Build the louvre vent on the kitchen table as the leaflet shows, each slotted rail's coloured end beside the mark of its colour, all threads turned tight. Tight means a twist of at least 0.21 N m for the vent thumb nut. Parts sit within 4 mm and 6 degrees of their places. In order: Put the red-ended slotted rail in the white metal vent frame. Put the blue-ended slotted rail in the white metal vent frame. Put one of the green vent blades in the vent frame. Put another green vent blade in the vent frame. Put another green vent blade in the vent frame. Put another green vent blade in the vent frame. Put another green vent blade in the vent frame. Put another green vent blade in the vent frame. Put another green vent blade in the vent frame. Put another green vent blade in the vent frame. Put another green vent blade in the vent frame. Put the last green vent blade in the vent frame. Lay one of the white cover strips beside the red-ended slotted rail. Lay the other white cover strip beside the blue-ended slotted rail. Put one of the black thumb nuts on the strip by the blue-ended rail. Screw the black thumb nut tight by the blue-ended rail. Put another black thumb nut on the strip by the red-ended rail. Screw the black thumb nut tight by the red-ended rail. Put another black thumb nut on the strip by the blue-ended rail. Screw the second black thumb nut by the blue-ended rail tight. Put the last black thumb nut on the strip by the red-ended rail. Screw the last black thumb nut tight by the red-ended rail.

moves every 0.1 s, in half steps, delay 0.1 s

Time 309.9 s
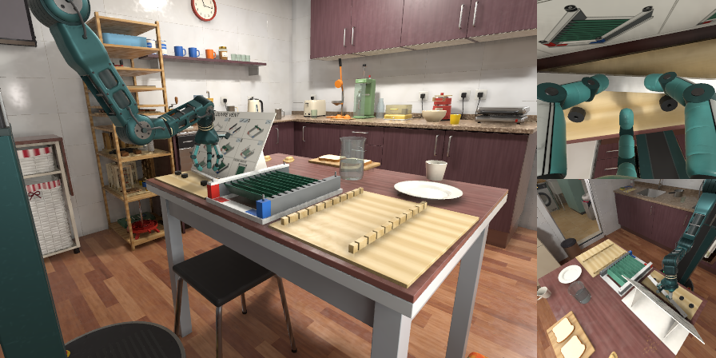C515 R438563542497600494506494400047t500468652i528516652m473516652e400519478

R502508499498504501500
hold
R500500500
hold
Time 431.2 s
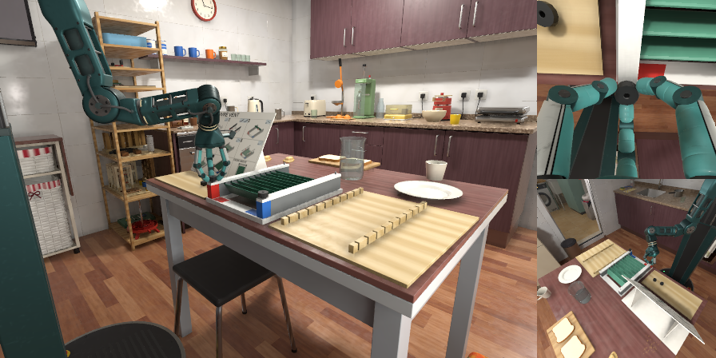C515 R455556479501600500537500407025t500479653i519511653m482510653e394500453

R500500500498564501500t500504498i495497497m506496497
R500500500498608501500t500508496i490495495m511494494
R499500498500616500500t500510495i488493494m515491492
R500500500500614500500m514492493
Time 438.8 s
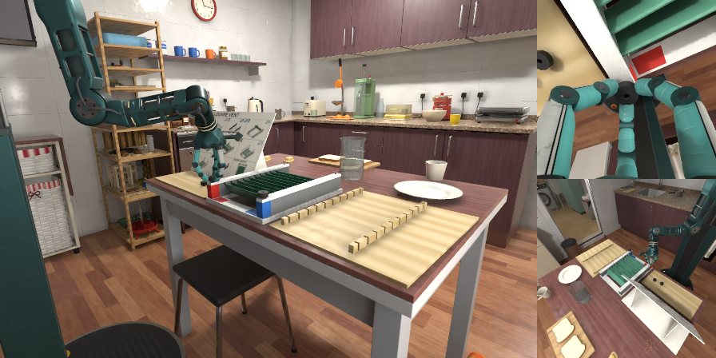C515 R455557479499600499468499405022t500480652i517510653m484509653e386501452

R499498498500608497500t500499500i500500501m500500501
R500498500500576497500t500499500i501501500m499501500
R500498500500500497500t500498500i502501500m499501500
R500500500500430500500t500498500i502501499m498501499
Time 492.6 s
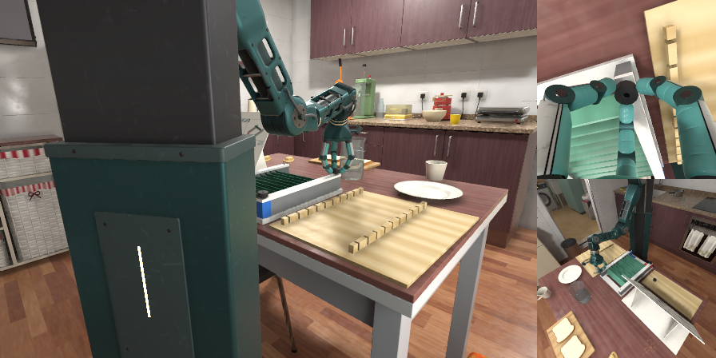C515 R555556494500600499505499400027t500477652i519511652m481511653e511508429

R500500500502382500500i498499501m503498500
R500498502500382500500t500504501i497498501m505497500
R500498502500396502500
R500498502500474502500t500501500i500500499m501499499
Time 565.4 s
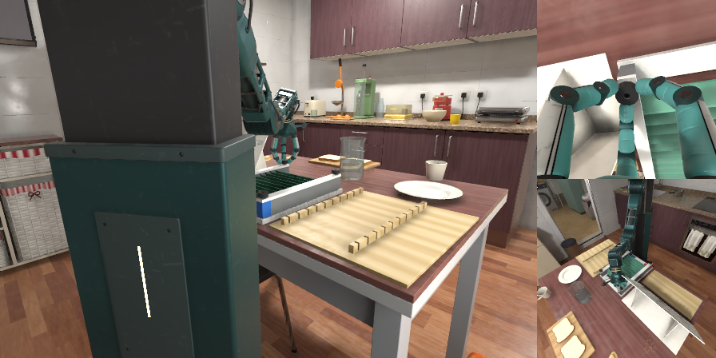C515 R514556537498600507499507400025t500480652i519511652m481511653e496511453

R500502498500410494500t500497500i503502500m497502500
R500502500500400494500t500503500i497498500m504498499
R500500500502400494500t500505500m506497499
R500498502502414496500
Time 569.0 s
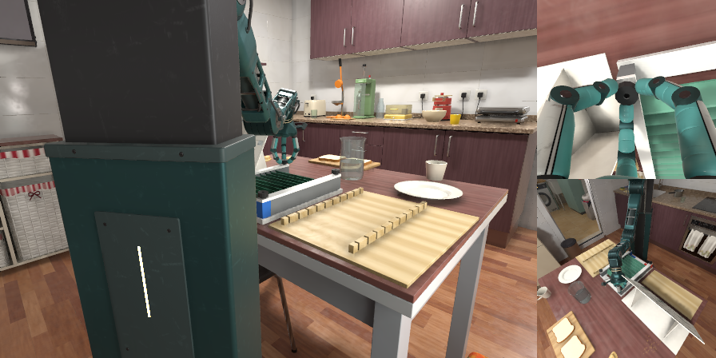C515 R514556537498600507499507400025t500480653i518511653m482511654e496511453

R500500500502410492500t500497500i503501500m497502500
R502500502502402494500t500505499i498499499m505497499
R500498502502402494500i499499500m507496499
R500498500502412496500
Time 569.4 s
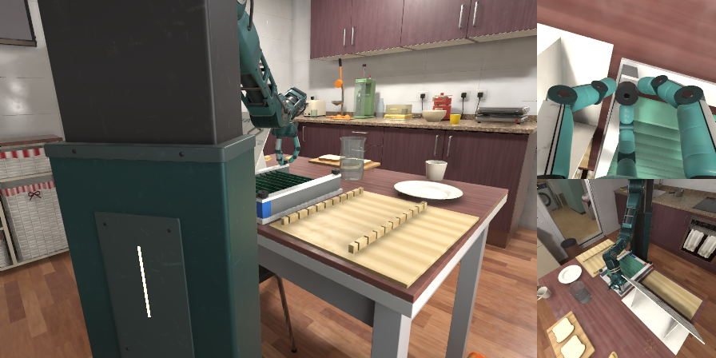C515 R514556537499600507555506417027t500479653i520511653m481511654e501506456

R500500500500476500500t500502499i497498499m505497498
R502500500498550504500t500504497i492495496m509495495
R502500500498592506500t500508496i488493494m513492492
R500500500500598506500t500507497i491495496m511494494
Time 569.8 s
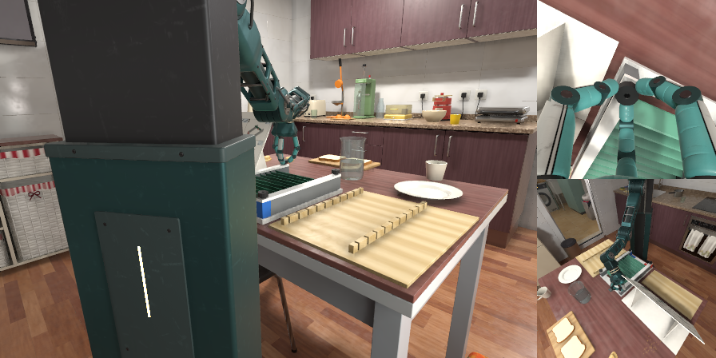C515 R514556536498600506557506418023t500480652i518510652m483510653e503503458

R500500500500598506500t500503499i498499499m503498499
R500498500500586504500t500499501i502501501m499501501
R500498500500522500500t500498501i503502501m498501501
R500500500500452496500t500498500m498501500
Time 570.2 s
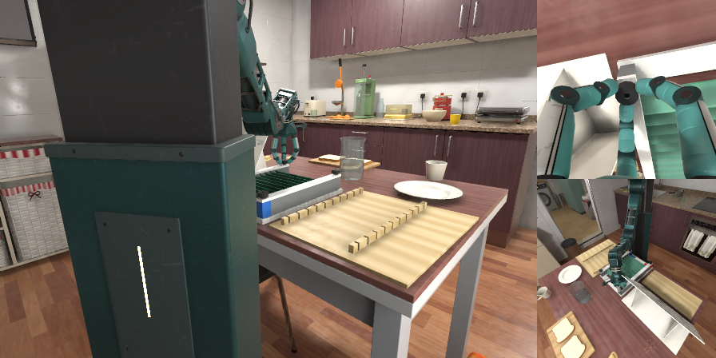C515 R514556537499600507499507400025t500480653i519511653m482511654e496511453

R500500500500410494500t500497500i503502500m497502500
R500500500502402494500t500505499i497498499m506496498
R500500500502400496500i495497500
R500500500502406496500i495497500
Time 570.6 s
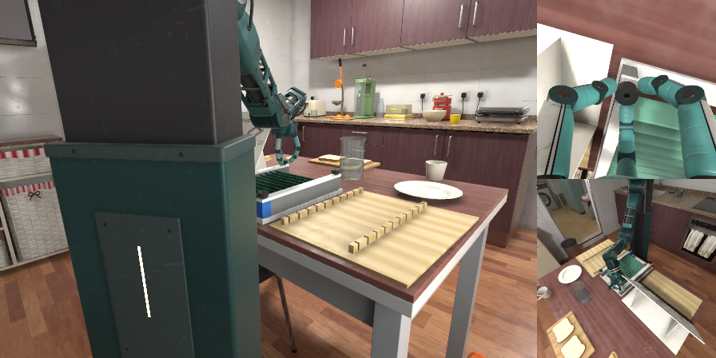C515 R514556537499600507555506417026t500480653i520511653m482511654e501506456

R500498500502438498500t500502500i499500500m503498499
Rt500505498i495497497m508495496
Rt500508496i491495495m513493494
Rt500511495i488493494m515491492
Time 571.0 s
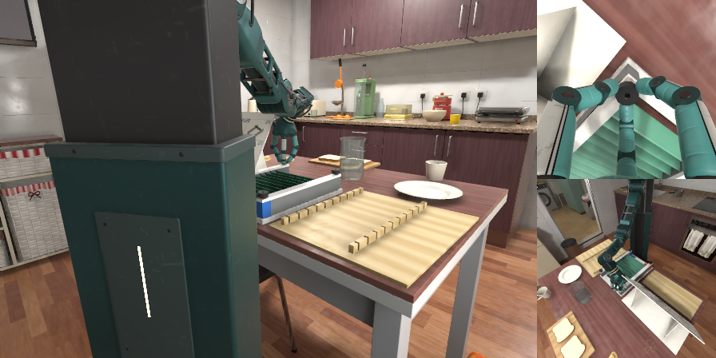C515 R514556537498600507581506442023t500481653i518510653m482510654e505497461

R500500502500506500500
R502500502498538502500t500507497i492496496m511494495
R502498500498574504500
R500500500498596506500t500508497i491495496m512493494
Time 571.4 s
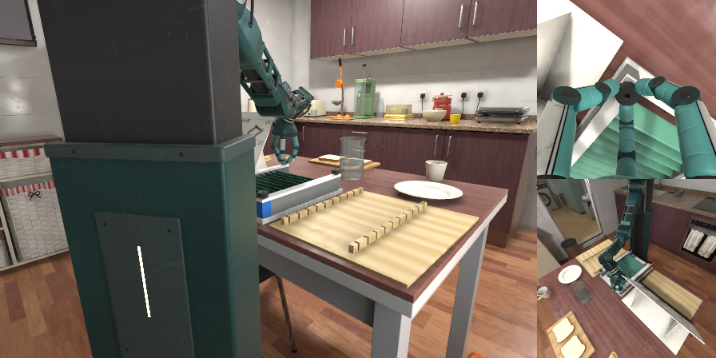C515 R514556537498600506570506429022t500481653i517510652m483510653e504499460

R500500500500600506500t500506497i494497497m508495496
R500500500500600506500t500502499i498499499m503498499
R500498500500586504500t500499500i501500500m499500500
R500498500500522500500t500499500i501501500m499501500
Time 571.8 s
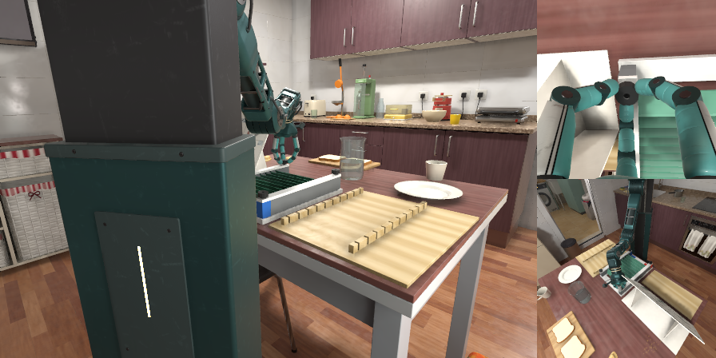C515 R514556537498600507509507401024t500481653i518510652m482510654e498510454

R498500500500450496500t500498500i502501500m499501500
R500502500500410494500t500497500i502501500m498501500
R500500500502400494500t500501500i499500500m505497499
R500500500502400494500i499500500m507496498
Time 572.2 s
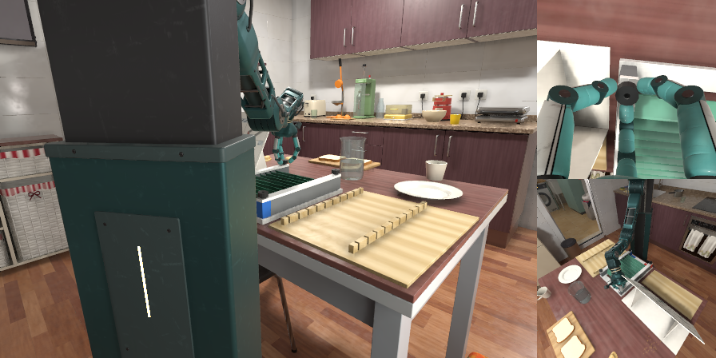C515 R514556537499600506532506405028t500478653i520511652m481511654e499508455

R500498500502414496500t500501500i499500500m507496499
R502498500500478500500t500503498i497498498m505497497
R502498502500550504500t500506497i492495497m510494495
R502500502498590506500t500510496i488493495m514492492
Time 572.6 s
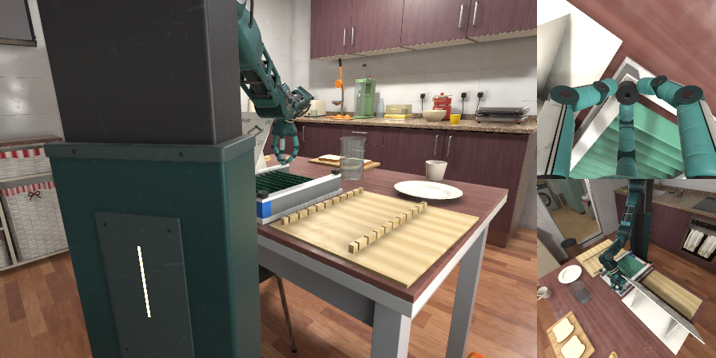C515 R514556536499600506570506429025t500480652i519511652m483510654e504500459

R500500500500600506500t500507498i492495497m511494495
R500500500500600506500t500502499i498499499m503498499
R500498500500586506500t500499500i502501500m499500500
R500500502500522502500t500498500i503502500m498501500
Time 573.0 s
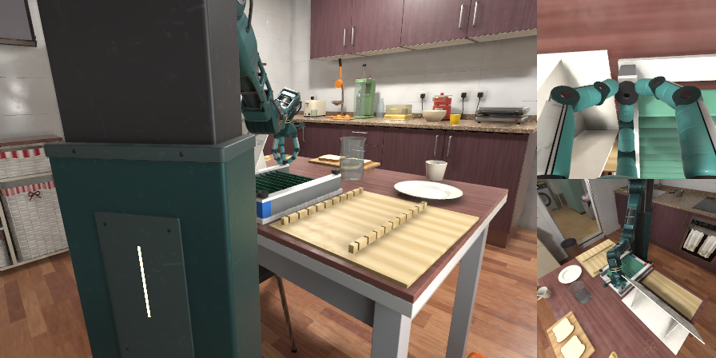C515 R514556537498600507509507401024t500480652i518510652m483510654e498510453

R500500500500450496500t500497500i503502500m498501500
R500500500500410494500t500497500m498501500
R500500500502400494500t500503500i498499501m505497499
R500500500502400494500t500505500m507496499
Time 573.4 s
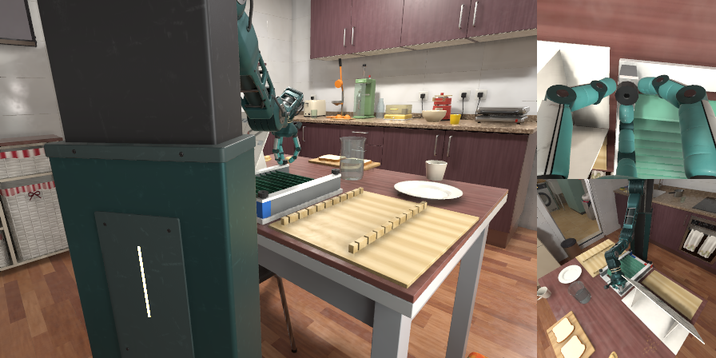C515 R514556537499600506540506409030t500477652i521512652m480511654e499508455

R500500500502414496500i496498500
R502498500502478500500t500499500i495497500m502499499
R502500500500548504500t500502499i498499499m506497497
R500500500498590506500t500506498i494497498m511494495
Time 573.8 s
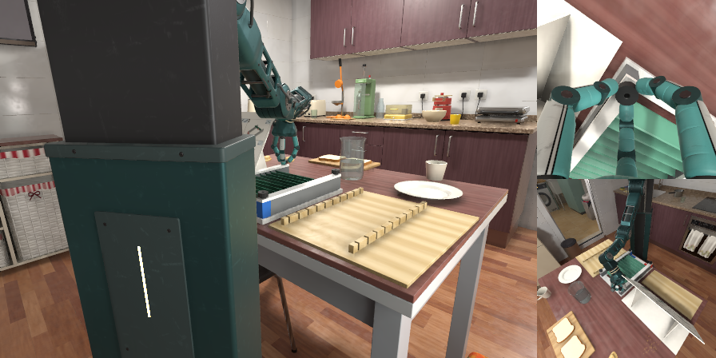C515 R514556537499600507570506429025t500479653i518510653m482510654e504500459

R498500500498600508500m509494496
R498500502498600506500t500502499i499499499m503498499
R500500502500586504500t500499500i501501500m499501500
R500500502500522500500t500497500i502501500m498501500
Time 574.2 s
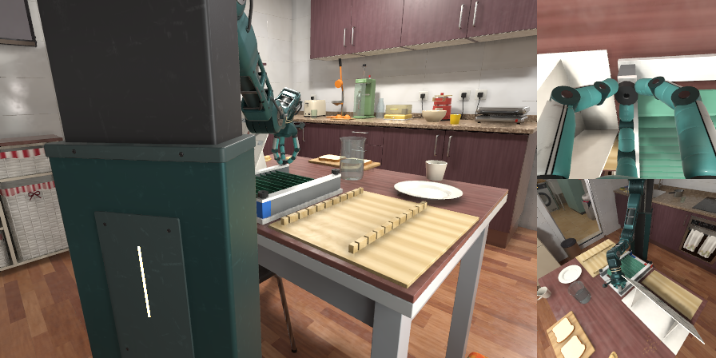C515 R514556537498600506509506401024t500480653i518510653m482510654e498510454

R500500500502450496500t500497500i502501500m498501500
R500500500500410494500t500496500i502501500m497502500
R500500500502402494500t500505499i497498499m506496498
R500498500502400496500i495497499m508495498
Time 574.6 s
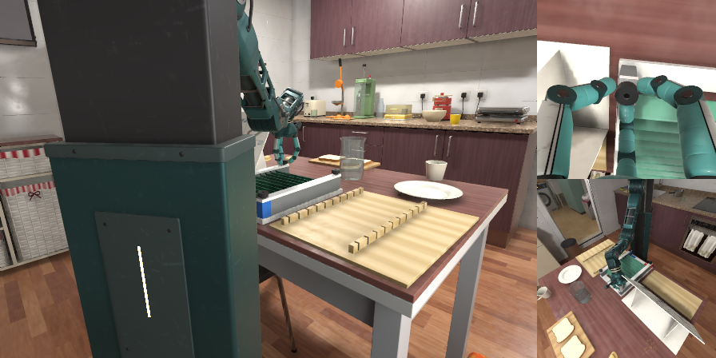C515 R514556537499600506540506409030t500476653i520512653m480512654e499509454

R500500500502412496500i495497500
R500498502500478500500t500501499i498499499m504498498
R502500500500550504500t500504498i494496497m509495495
R500500500498590506500t500508496i489494494m513492492
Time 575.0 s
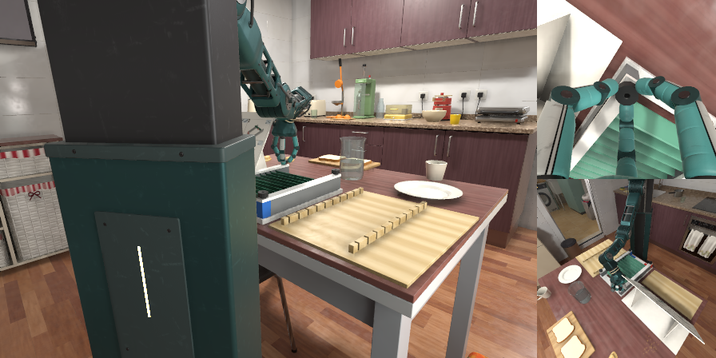C515 R514556537498600506570506428024t500480653i518510653m482510654e504500460

R500500500498598506500t500507497i491495495m511493494
R500500500498600506500t500502499i498499499m503498499
R500498500500588504500t500499501i501501501m499501501
R500498500502522500500t500498501i502501501m498501501
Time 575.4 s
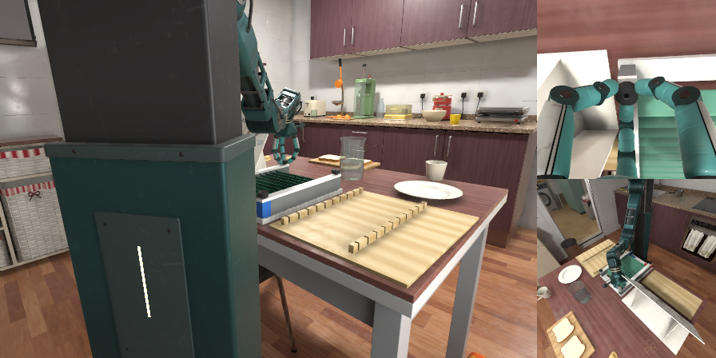C515 R514556536498600506509506401023t500480652i517510652m482510653e498510454

R498500500502450496500t500497500i503501500m498501500
R500500500500410494500t500497500i503502500m497502500
R500500502500402494500t500505499i496498499m506496498
R500500502502400494500i495497500
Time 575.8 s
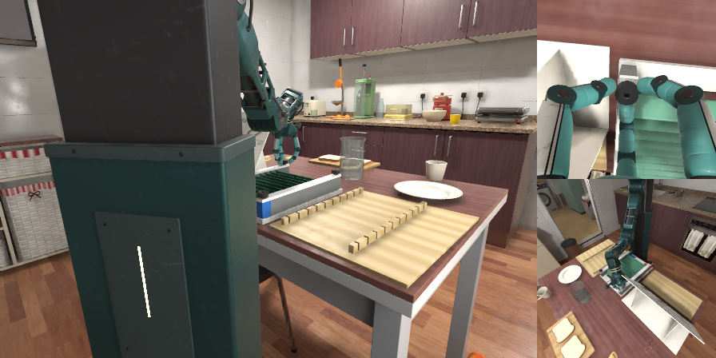C515 R514556537499600506540506409030t500477653i520512653m480512654e499509454

R500500500502412496500i495497500
R502498500502478500500t500501499i498499499m504497498
R502500500500550504500t500504497i493496496m509495495
R500500500498590506500t500508496i490494494m514492493
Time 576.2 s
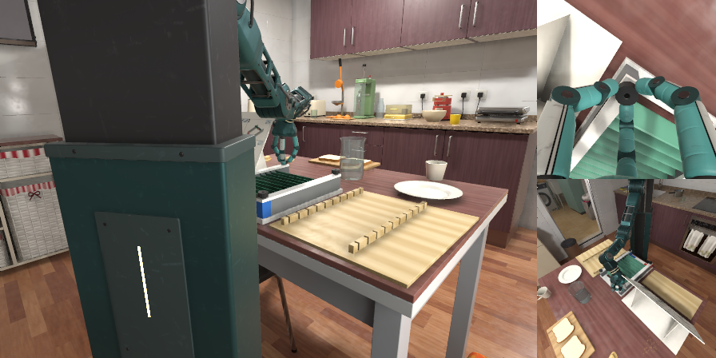C515 R514556537499600507570506428024t500480653i518510653m482510654e504500459

R500500500498598508500t500508497i491495496m511494495
R500498500500598506500t500502500i498499499m503498499
R500498500500586504500t500499501i501501501m499501501
R498498500500522500500t500498500i502501500m498501500
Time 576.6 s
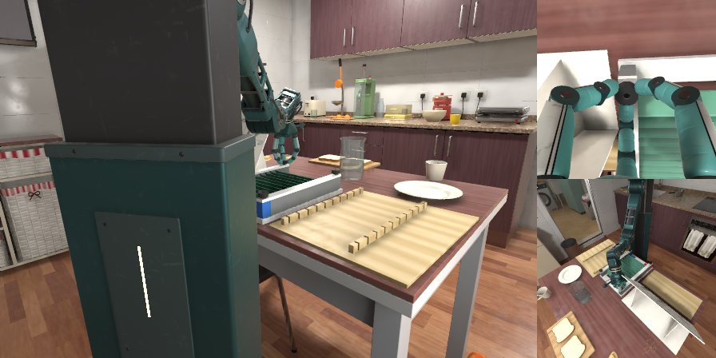C515 R514556537498600507509507401024t500480653i517510652m482510654e498510454

R500500500500452498500t500497500i502501501m498501500
R500502500500410494500t500497500i502501500m497501500
R502500500502402494500t500504500i499499500m505497499
R500500500502400494500t500506500m507496499
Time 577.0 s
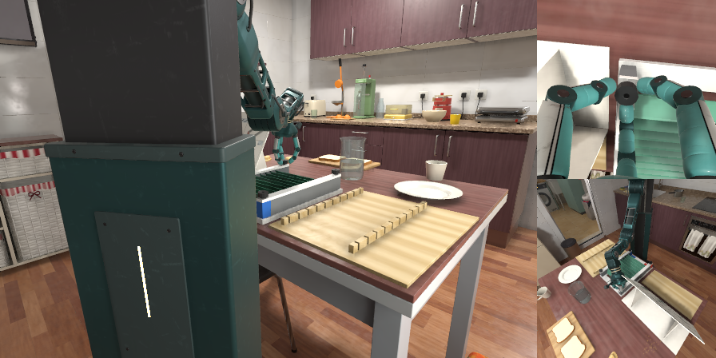C515 R514556537499600506532506405029t500477653i520511653m480511654e499508455

R500498500502414496500
R500498500502478500500t500502498i496498498m505497497
R502500500500550504500t500505497i492495496m510495495
R500500500498590506500t500509495i488493494m514492492
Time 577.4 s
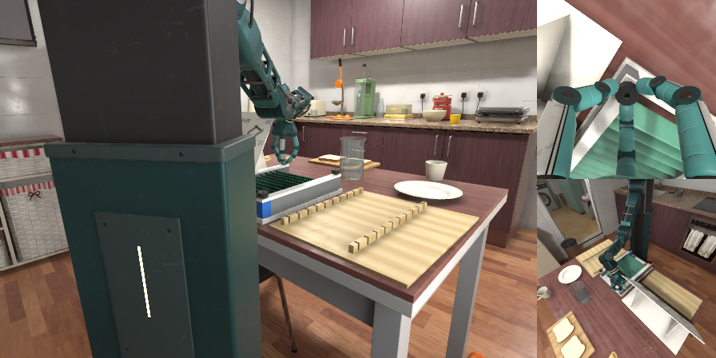C515 R514556536499600507570506428024t500480653i518510653m482510654e504500459

R500498500498598506500t500508497i491495496m511494495
R500498502500600506500t500502499i498499499m503498499
R500498502500586506500t500499501i502501501m499501501
R498498500502522502500t500498500m498501500
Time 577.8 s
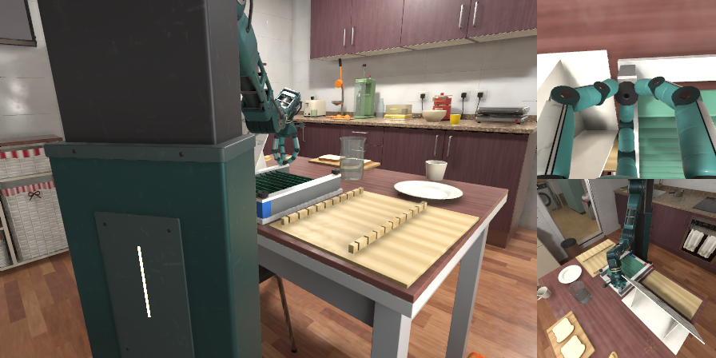C515 R514556537498600507509507401023t500480653i517510652m482510654e498510454

R498500500500450496500t500497500i503501500m498501500
R500502500500410494500t500497500i502501500m498501500
R502500502502402494500t500504500i497498500m506497499
R500500500502400494500t500506500i496497500m507496499
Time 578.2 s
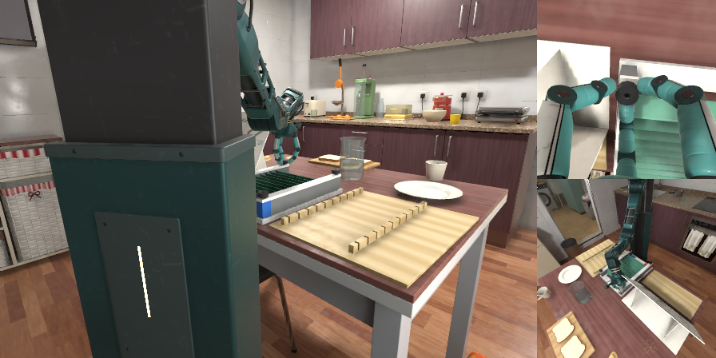C515 R514556537499600506540506409029t500477653i520512653m480511654e499508455

R500498500502406494500i495497500m505497499
R500498500502440498500t500502499i498499499m505497498
Rt500505497i493496496m510494495
R500500500500496500500t500508495i489493493m515492492
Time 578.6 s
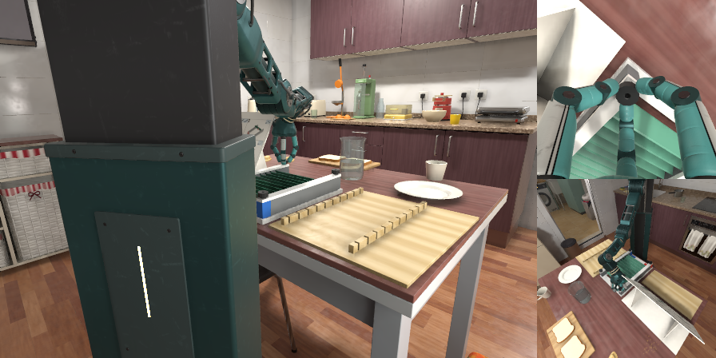C515 R514556537498600507581505441024t500481653i518511653m482510654e505498461

Rt500510495i487492493m516491491
R500498500500506500500
R502498502500538502500
R502498500498574504500t500508497i489494495m513493494
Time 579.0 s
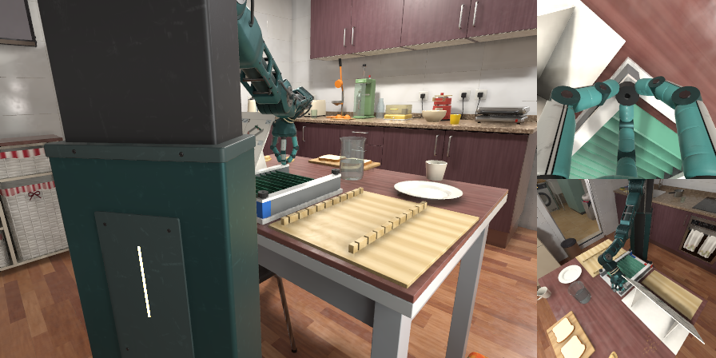C515 R514556537498600507579505439022t500481652i517510652m483510653e505498461

R502498500498596506500t500507497i491495496m512493494
R500498500500600506500t500506498i493496497m510495496
R500498500500598506500t500502499i497499499m503498499
R500498500500586506500t500500499i501500500m499500500
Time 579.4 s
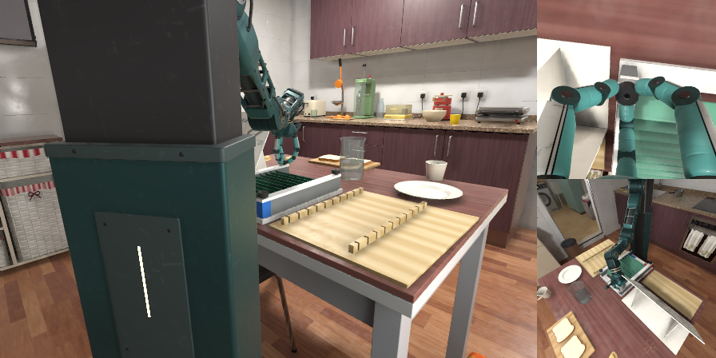C515 R514556537499600507526507404023t500481652i517510652m483510654e499508455

R500498500500522502500t500499500i501501500
R498500500500452496500t500498500i502501500m499501499
R500500498500410494500t500497500m498501499
R500500500502400494500t500502499i498499499m505497498
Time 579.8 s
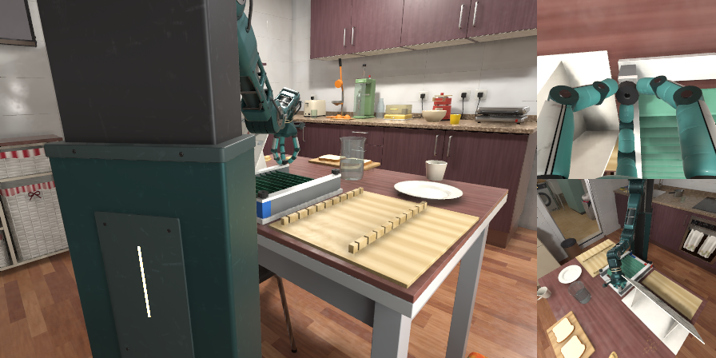C515 R514556537499600506515507401026t500480653i519511653m481511654e497510454

R500500500502400494500t500506498i493496497m510494496
R498500500502414496500t500510497i489493495m514492494
R500500500502478500500t500509496i488493494m515491493
R502500500500548504500
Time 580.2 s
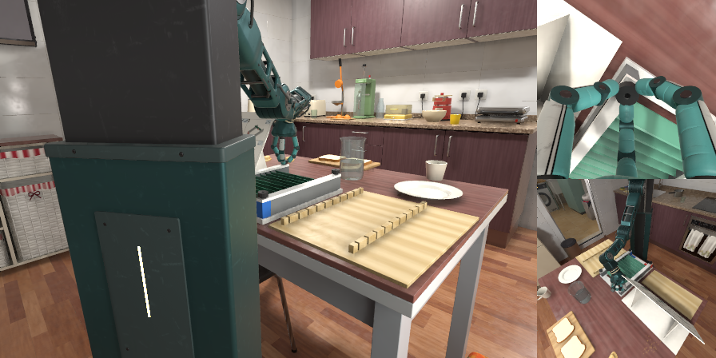C515 R514556537499600507576505435023t500481652i518510652m483510653e504500459

R500500500498590506500i489494495
R500500500498600506500t500506497i492495496m511494495
R500500500498600506500t500502499i497498499m503498498
R500498500500586506500t500499500i501500500m499500500
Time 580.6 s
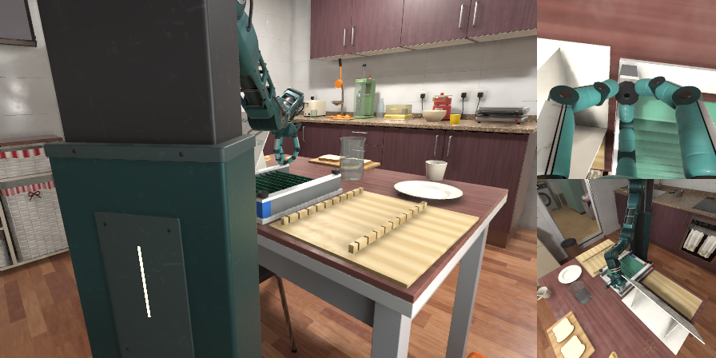C515 R514556537499600506525506403022t500481652i517510652m483510653e499508455

R500498500502522502500t500499500i501501500m499501500
R500500500502450496500t500498500i502501500m499501500
R500500500500410494500m499501500
R500500500502400494500t500501500i499499500m504498499
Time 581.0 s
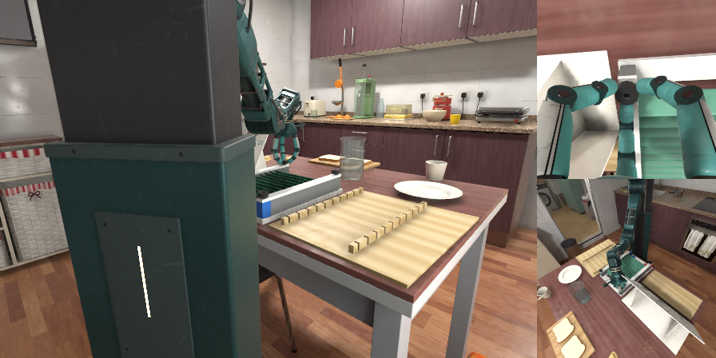C515 R514556537499600507524507403027t500478652i519511652m481511653e498510453

R500500500502400494500t500505499i494497498m509495496
R498500500502414496500t500508497i490494496m513493494
R500498502500478500500t500508496i489494495m513492493
R500498502500550504500t500507497
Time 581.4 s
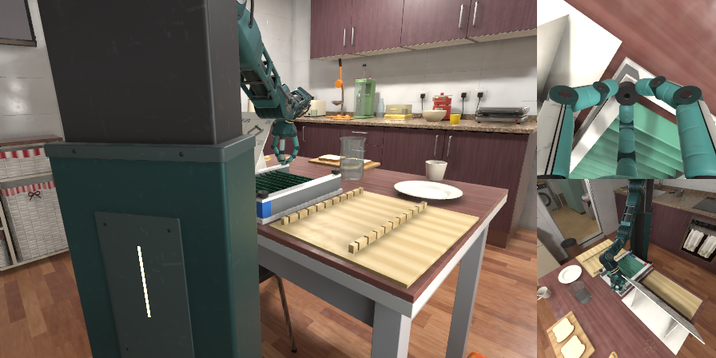C515 R514556536499600507576505435023t500480652i518510652m483510653e504501459

R500498500500590506500
R500498500500598506500t500505498i493496497m510494496
R500498500498600506500t500502499i498499499m503498499
R500498502498588506500t500500499i501500500m499500500
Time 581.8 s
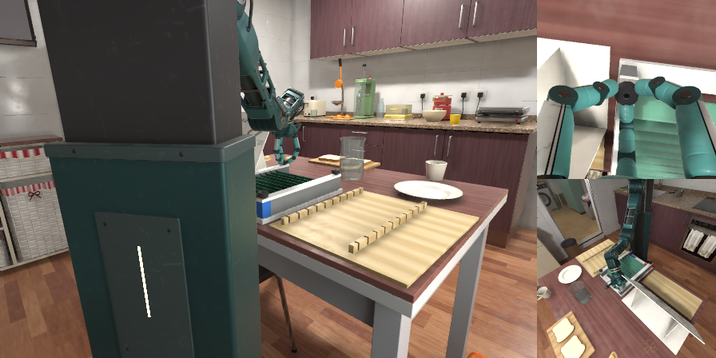C515 R514556537499600507526507404023t500480652i517510652m483510653e499508454

R500498502500522502500t500499500i501501500m499501500
R498500500502450496500t500499500
R500500498502410494500
R500500500502402494500t500498501i501501500m501499499
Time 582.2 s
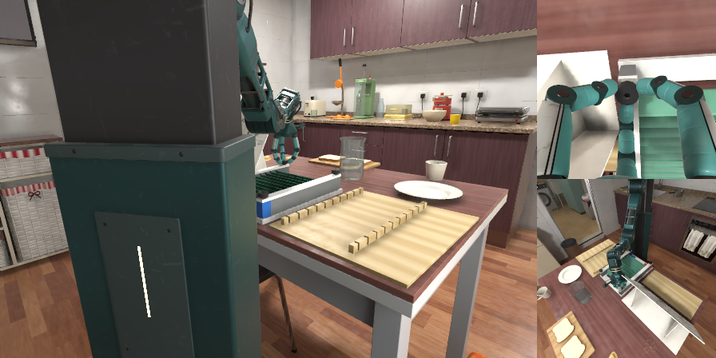C515 R514556537499600507524507403027t500479652i519511652m481511653e498510454

R500500500502402494500t500502500i497498499m506497498
R500500500502414496500t500505498i492496497m510494495
R500498500500478500500t500508497i489493495m513492494
R502498502500548504500
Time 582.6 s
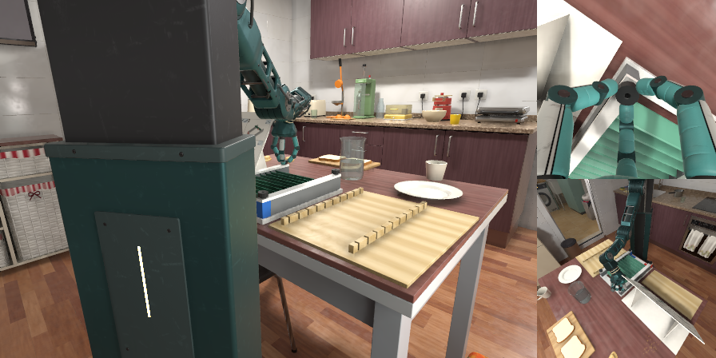C515 R514556536498600507576506435024t500480651i518511652m483510652e504501459

R500498500498590506500t500505498i492495496m510494495
R500498500498598506500t500502499i495497498m506496497
R500500500498600506500t500501499i499499499m502499499
R500498500500586506500t500500499i501500500m499500500
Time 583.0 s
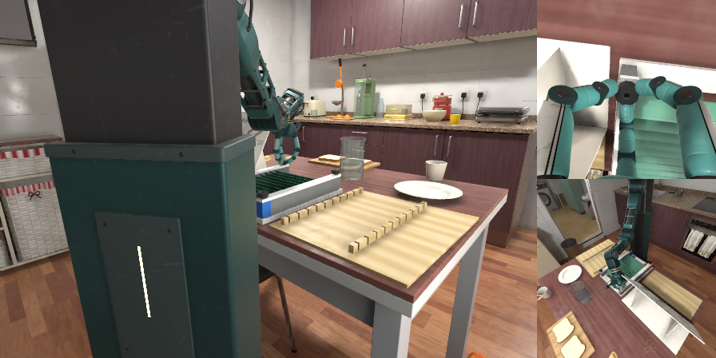C515 R514556537498600506526506404024t500480652i518510652m483510652e499508455

R500498500502522502500t500499500i501501500m499501500
R500500500502452496500
R500502500500410492500
R500502500502402494500t500498501i499499501
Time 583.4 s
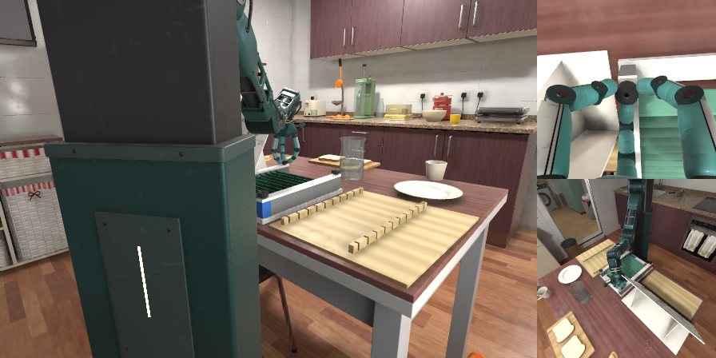C515 R514556537499600507523507403027t500479651i519511652m481511653e498510453

R500500500502400494500i497498501
R500498500502412496500
R500498502500478500500i498499500
R500498500500550504500t500503499i496497497m505497498
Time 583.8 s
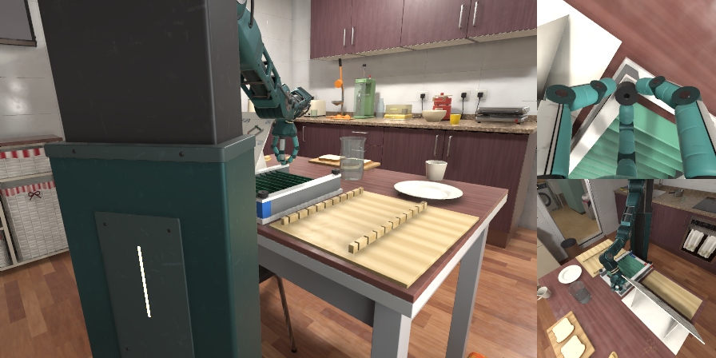C515 R514556537499600507576505435027t500477652i518510653m481511653e504501459

R498502498498590506500t500507498i492495496m510494496
R498500500498598508500t500508497i490494495m512493495
R498500502498600506500t500505498i494496497m507496497
R498498502500588504500t500500499i500500499m501499499
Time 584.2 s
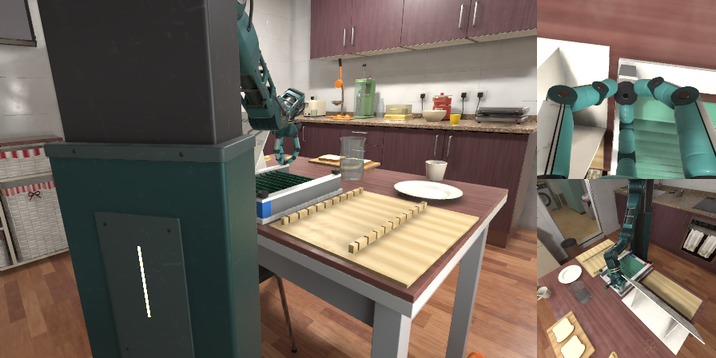C515 R515556536498600506526506404023t500479652i516509652m483510652e500508455

R498498502502524500500t500497500i504502500m497501500
R498500502502452496500t500497501i504502501m497502500
R500500500502412494500i503502501
R502500502502402494500t500501501m502499501
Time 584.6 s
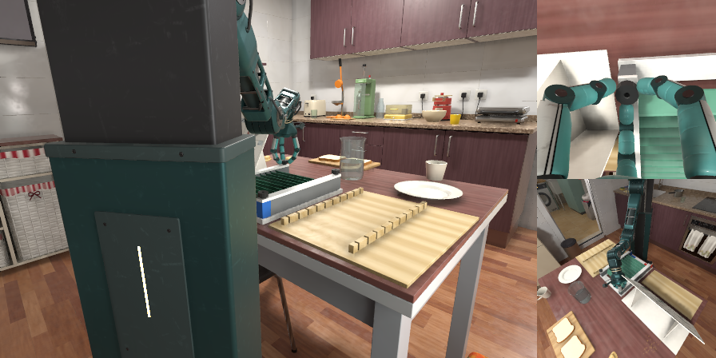C515 R514556536499600506524506403029t500477652i520512652m480511652e497510453

R502498502502400494500t500505500i501500500m504498500
R500498502502414496500
R500498500502478500500t500505500i499500500m501500500
R504500500500550502500t500505500
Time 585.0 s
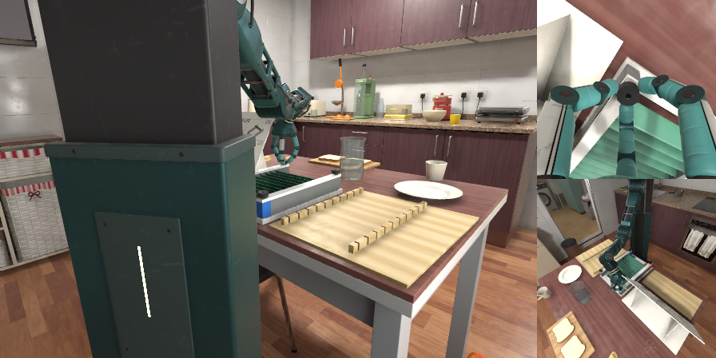C515 R514556537498600507576506435027t500481652i521512653m481511653e504500460

R502500498498590504500t500501500m502499499
R502500500498600506500i498499499m503498499
R502502500498600506500i499500500m501500500
R500500500500586506500t500500499i501501500m499501500
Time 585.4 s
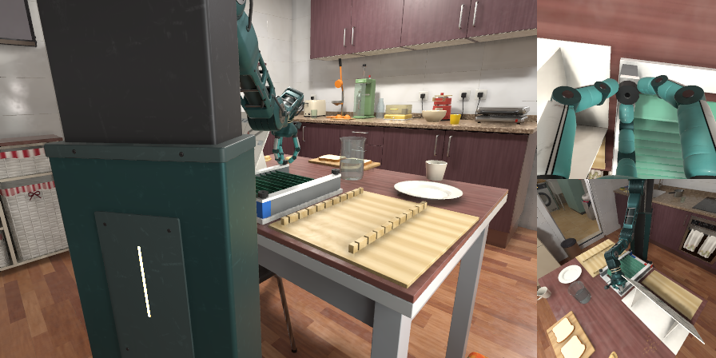C515 R514556537498600506525506403026t500480653i520511652m482510653e499508455

R500500500502522500500t500499499i503501500m498501500
R500500500502450496500t500498500i503502500m497502500
R502500500500410494500t500498500
R502500500502400494500t500503500i497498500m504498500
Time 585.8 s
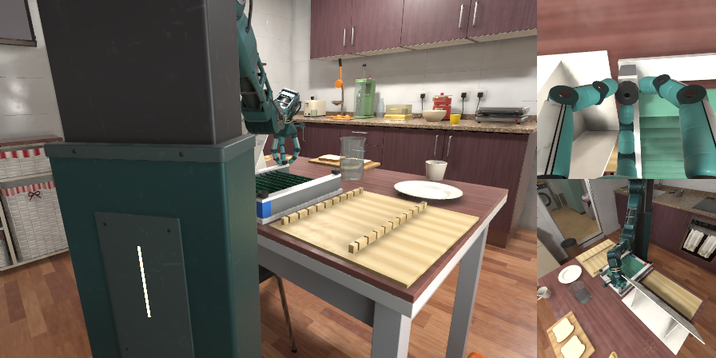C515 R514556537499600507524507403030t500479653i522513652m480512653e497510453

R500500500502400494500t500506500
R498500500502408496500t500501499i496497500m506497499
R498498500502440498500t500500499i496497500m501499499
R502498500502476500500i496497500
